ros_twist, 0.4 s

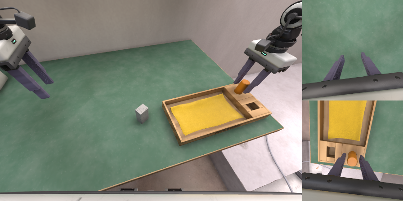R 517 -387 75, 0 0 -100, 96 29 0, 48. L 432 352 149, 1 0 -100, -96 -29 -1, 59. Base. Head 0 52. Camera 146 0 441, 62 0 -78, 0 -100 0

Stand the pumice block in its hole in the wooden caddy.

right_twist: {linear: {x: -0.019, y: 0.063, z: 0.123}, angular: {x: 0.00, y: -0.01, z: 0.08}}
right_gripper: {position: 0.048}
left_twist: {linear: {x: 0.000, y: 0.000, z: 0.000}, angular: {x: 0.00, y: 0.00, z: 0.00}}
left_gripper: {position: 0.059}
cmd_vel: {linear: {x: 0.000, y: 0.000}, angular: {z: 0.000}}
head: {pan: 0.00, tilt: 0.00}
